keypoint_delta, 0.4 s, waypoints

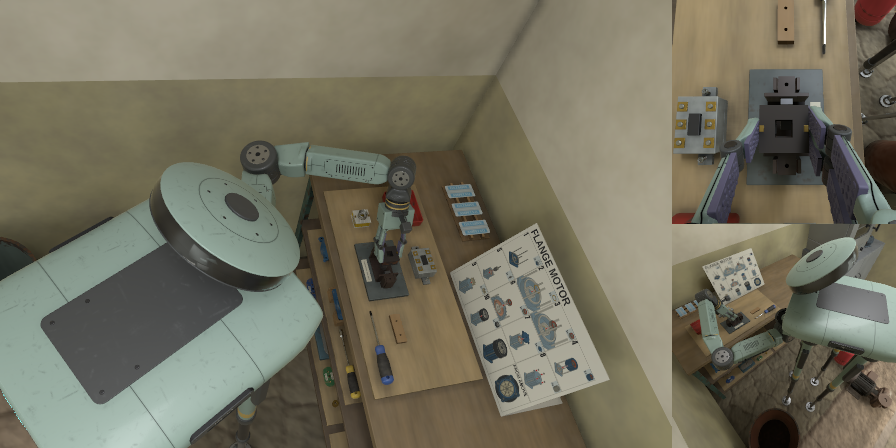R 388 1236 707, 10 90 -43, -98 0 -21, 47. Base. Camera 1341, 16 83 53, 98 -19 0

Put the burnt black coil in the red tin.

R550506636490501498504500504 B500500500
